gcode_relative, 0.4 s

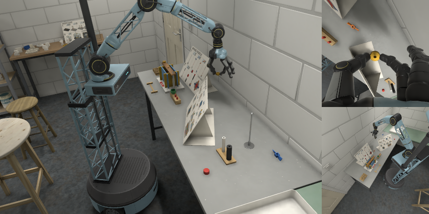R 823 157 283, 1 1 -100, 96 -27 1, 24, tips 0 -26 175, 30 95 176, 0 21 177, -30 95 176. Base. Camera 855 -1483 1034, -23 82 -52, 97 21 -11

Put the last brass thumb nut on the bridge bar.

G91 G1 X-62.8 Y45.0 Z9.6 A0.2 B-0.2 C39.2 S8.9
